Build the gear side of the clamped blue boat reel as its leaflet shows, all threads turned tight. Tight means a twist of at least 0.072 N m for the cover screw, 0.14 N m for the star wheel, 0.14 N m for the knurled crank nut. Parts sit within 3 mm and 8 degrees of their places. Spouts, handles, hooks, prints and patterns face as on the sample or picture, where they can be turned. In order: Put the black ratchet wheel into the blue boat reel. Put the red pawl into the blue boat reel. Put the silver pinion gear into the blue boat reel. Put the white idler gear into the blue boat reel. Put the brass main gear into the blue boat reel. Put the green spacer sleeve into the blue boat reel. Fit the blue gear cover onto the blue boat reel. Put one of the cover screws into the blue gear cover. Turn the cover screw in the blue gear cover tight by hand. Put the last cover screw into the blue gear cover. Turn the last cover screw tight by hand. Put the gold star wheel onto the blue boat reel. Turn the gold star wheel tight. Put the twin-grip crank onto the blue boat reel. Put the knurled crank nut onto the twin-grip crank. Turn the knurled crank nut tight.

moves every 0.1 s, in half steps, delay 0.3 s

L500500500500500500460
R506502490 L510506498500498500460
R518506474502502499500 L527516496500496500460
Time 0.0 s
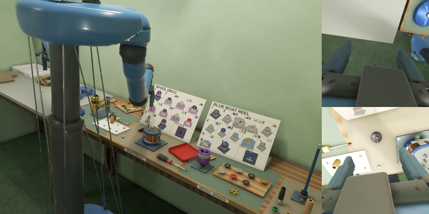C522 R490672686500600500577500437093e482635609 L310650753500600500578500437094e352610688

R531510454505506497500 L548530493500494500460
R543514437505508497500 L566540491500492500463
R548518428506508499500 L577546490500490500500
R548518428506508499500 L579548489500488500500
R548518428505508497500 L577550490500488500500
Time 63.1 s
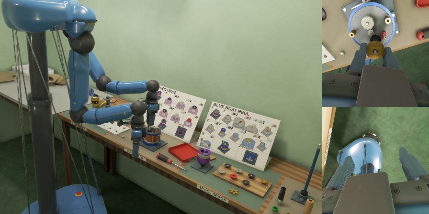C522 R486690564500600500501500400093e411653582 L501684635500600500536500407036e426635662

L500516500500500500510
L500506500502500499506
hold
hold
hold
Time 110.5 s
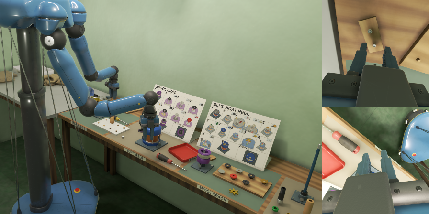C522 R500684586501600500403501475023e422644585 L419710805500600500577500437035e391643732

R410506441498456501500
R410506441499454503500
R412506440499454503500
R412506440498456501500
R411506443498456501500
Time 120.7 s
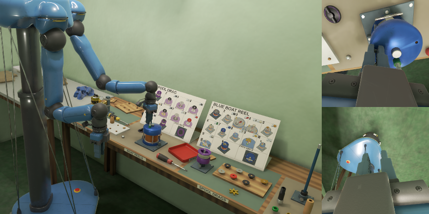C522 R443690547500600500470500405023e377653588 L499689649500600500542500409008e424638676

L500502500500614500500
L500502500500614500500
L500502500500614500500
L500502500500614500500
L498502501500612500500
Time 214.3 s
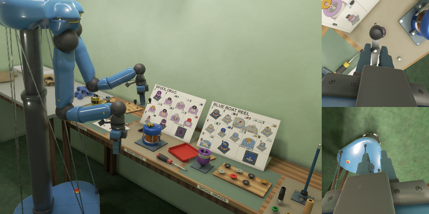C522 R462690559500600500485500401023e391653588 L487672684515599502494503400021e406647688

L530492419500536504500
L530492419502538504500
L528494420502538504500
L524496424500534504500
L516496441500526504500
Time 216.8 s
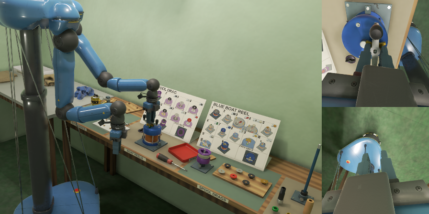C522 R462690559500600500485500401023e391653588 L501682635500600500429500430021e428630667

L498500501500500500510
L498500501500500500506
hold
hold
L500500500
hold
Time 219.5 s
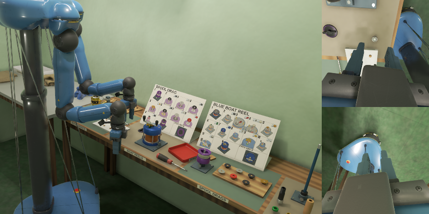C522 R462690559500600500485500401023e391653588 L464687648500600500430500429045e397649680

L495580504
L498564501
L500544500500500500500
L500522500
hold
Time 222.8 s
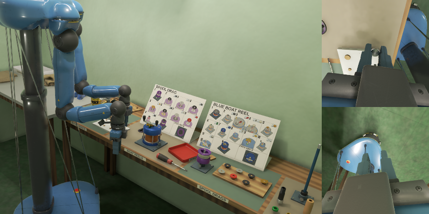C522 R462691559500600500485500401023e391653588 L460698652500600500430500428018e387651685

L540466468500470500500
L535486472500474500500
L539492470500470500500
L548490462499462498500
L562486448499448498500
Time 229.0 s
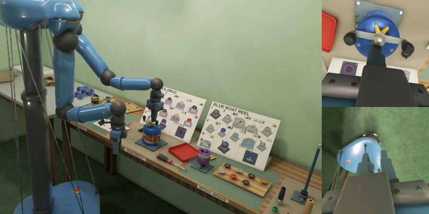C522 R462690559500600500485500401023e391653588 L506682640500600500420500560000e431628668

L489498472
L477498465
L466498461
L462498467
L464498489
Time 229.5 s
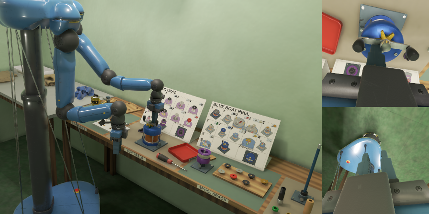C522 R463691559500600500485500401023e391653588 L507682635501600500420500560000e432626666

L463498511
L468498526
L476498529
L496500533
L518500538
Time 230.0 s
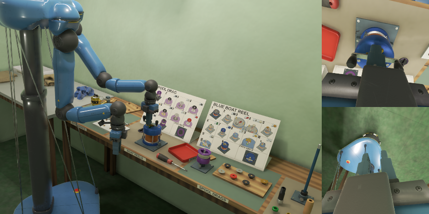C522 R462691558500600500485500401023e391653587 L498682630500600500421500561000e427630665

L533500542
L536500534499500498500
L535500512
L534498488
L534498473
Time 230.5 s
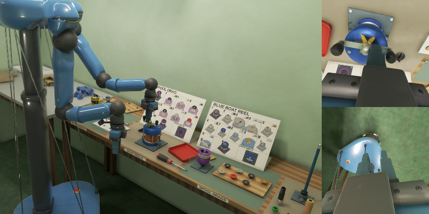C522 R462690559500600500485500401023e391653588 L498682640499600500420499561000e426633669

L525498468
L502498463
L482498462
L469498464
L474498473
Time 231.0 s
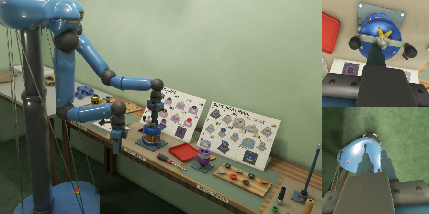C522 R463691559500600500485500401023e391653588 L507682637500600501420500560000e432627667

L487498482
L504498494
L520498515
L526498532
L513500527
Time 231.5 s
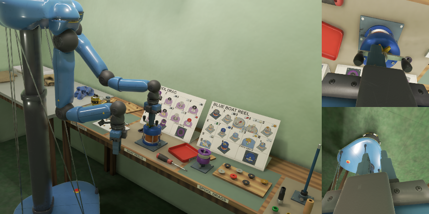C522 R462690558500600500485500401023e391653587 L503682630500600500421500561000e430627664

L495502513
L485500496
L479500483
L475500476
L476500478
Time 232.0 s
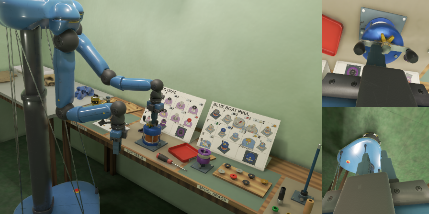C522 R463691559500600500485500401023e391653588 L506682635500600500420501560000e432626666

L489498485
L504498494
L518498514
L526498532
L513500527
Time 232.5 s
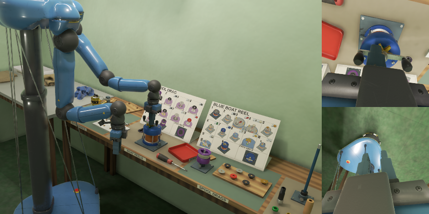C522 R462691559500600500485500401023e391653588 L503682630500600500420500561000e430627664

L494502512
L478500486
L467500469
L472500474
hold
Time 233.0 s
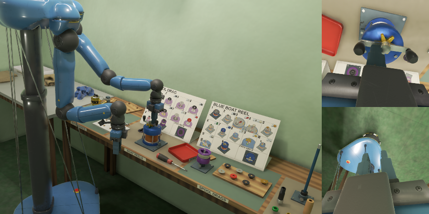C522 R463691559500600500485500401023e391653588 L506682634500600500420501560000e432626666

hold
hold
L499500498
L506498499
L513498509497500504500
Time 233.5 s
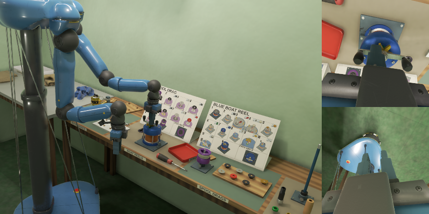C522 R463691559500600500485500401023e391653588 L503682630501600500421501561000e430628664

L515498517495500504500
L503502521
L488502517499500503500
L476504516502500504500
L466504521503500507500
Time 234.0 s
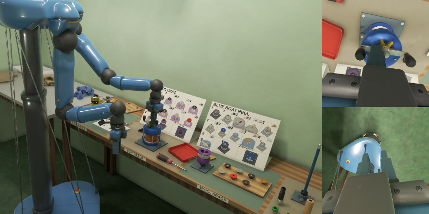C522 R462690558500600500485500401023e391653588 L505682632498600498421500561000e433625665

L460506514
L453506504
L450506497
L445506491
L441506488505500511500
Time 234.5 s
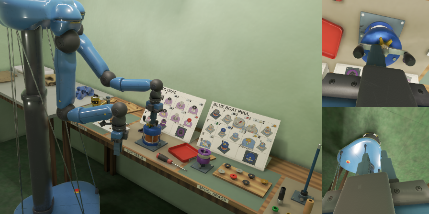C522 R464691558499600500485500401023e391653587 L505682633499600497420501560000e431628667

L438506485
hold
L486490498501500497510 B500500500
L484490499499500498505
hold
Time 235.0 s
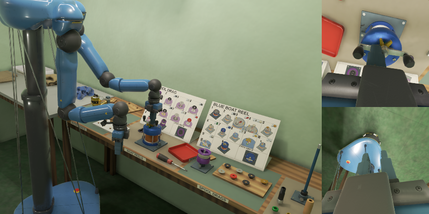C522 R465691559499600500485500401023e391653588 L505682633502600498420503560000e428630666

L482494500
hold
hold
L485494501503500512500
L487494502506500517500
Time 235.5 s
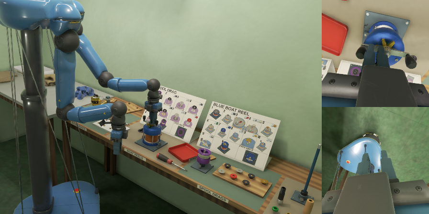C522 R464691559499600500485500401023e391653588 L505681632506600498420506560004e428630666

L490496502501500515500
L491498504497498512500
L490498507497498508500
L487498510
L483498515502500504500
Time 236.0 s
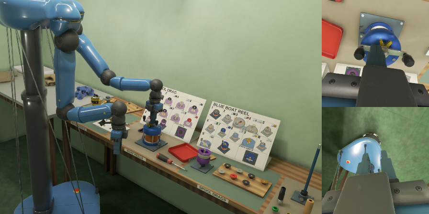C522 R463691559500600500485500401023e391653588 L505681632498600498420499560000e432626665

L474500519
L466500523505500506500
L459502526506500508500
L454502520
L451502512
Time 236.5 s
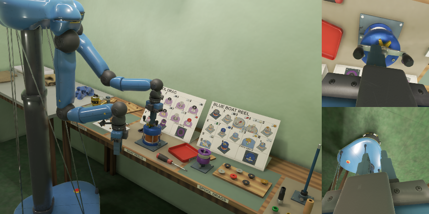C522 R464691558499600500485500401023e391653588 L504681632497600496420500560000e431627666

L446502508508500512500
L442502503
L438502501
L435502498
L483488501499500498500 B500500500
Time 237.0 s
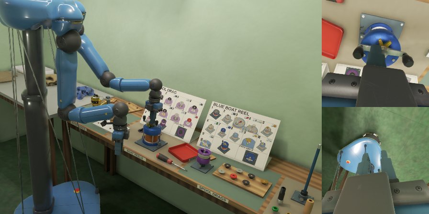C522 R465691559499600500486500401023e392653588 L504681632499600496420502560000e429629667

L483488501499500498500
hold
hold
hold
hold
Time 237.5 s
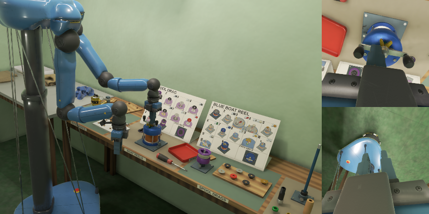C522 R463691559500600500486500401023e392653588 L504681632505600496420507560000e428630667

L483492501
hold
L487494502
L489494501
L489496501
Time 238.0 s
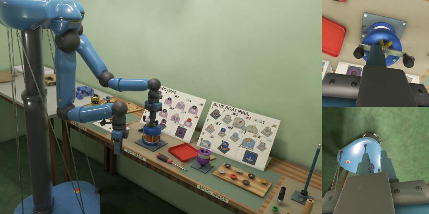C522 R464691559499600500486500401023e392653588 L504681632503600496420505560000e429630667

L491496500
L494498501
L496498500
L497498499503500505500
L501498497505500506500
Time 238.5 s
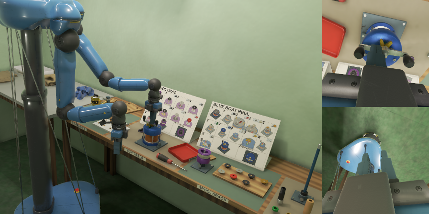C522 R463691559500600500486500401023e392653588 L505681632503600496420504560000e430629666

L502500499505500506500
L504502503499500507500
L503504505
L501502506
L494500507498500501500
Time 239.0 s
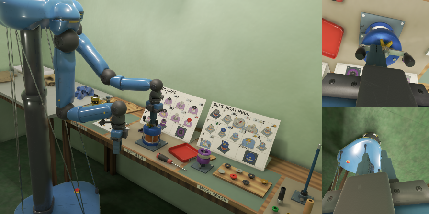C522 R463691559500600500486500401023e392653588 L505681632498600499420499560000e433625665

L487500510
L482500513502500504500
L476502516
L473502513
L469502506
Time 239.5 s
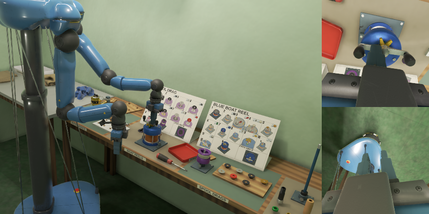C522 R463691559500600500486500401023e392653588 L505682633497600497420500560000e433626666

L467502500
L463502498
L460502495
L456502492504502509500
L455502490
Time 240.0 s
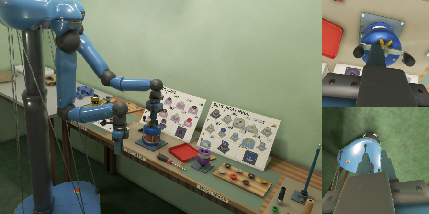C522 R464691559499600500486500401023e392653588 L505682633499600496420501560000e431628667

hold
hold
hold
hold
L465502497499500512500
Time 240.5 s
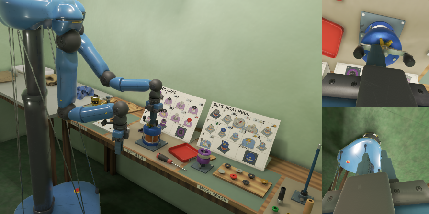C522 R465691560499600500486500401023e392653588 L505682633500600498420501560000e430628666

L475502499
L487498500503500505500
L497494499504500503500
L497494499504498503500
hold
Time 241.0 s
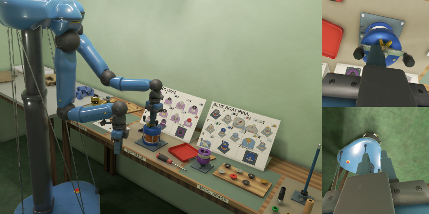C522 R464691559499600500486500401023e392653588 L505682632499600498421501561000e431627666

hold
hold
L496474502
L499452503
L501442511501498502500
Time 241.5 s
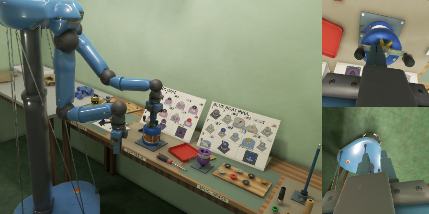C522 R463691559500600500486500401023e391653588 L505681632499600500420499560000e432626665

L501452521501496502540
L512472548500490500540
L520490575500484500540
L522500592500482500540
L522500598500480500540
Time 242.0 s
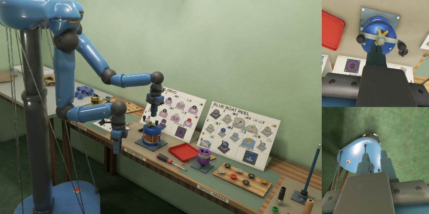C522 R463690559500600500486500401023e392653588 L505670636499600500419499558000e433625665

L522500598500480500540
L523498595500480500540
L523498595500480500500
L522498592502482499500
L517500572503486501500
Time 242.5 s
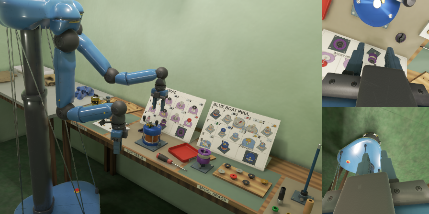C522 R463691559500600500486500401023e392653588 L511670659499600500410499544044e436626677

L512500548500490500500
L505498524
L501498506502498499500
hold
hold
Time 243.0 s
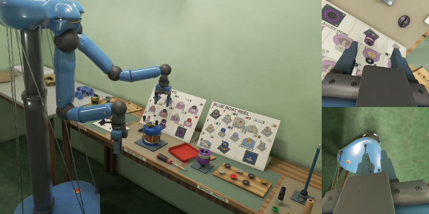C522 R463691559500600500486500401023e392653588 L517670681499600499404499530070e439624686

hold
hold
hold
hold
hold
hold
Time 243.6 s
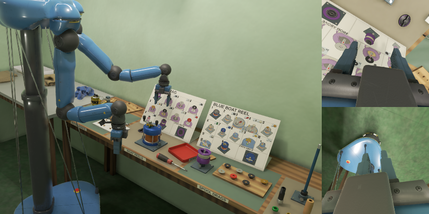C522 R463691559500600500486500401023e392653588 L517669681499600500404499529070e439624686

hold
hold
hold
hold
hold
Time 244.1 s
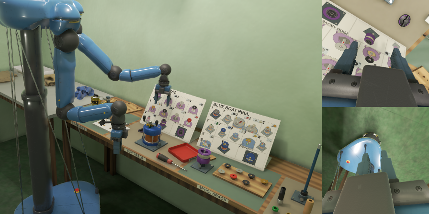C522 R463691559500600500486500401023e392653588 L517669681499600500404499529070e439624686

hold
hold
hold
hold
hold
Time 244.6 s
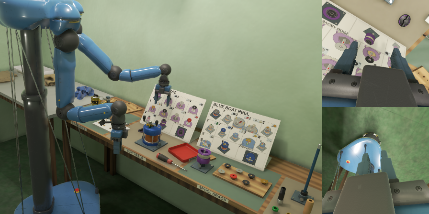C522 R463691559500600500486500401023e392653588 L517669681499600500404499529070e439624686

done
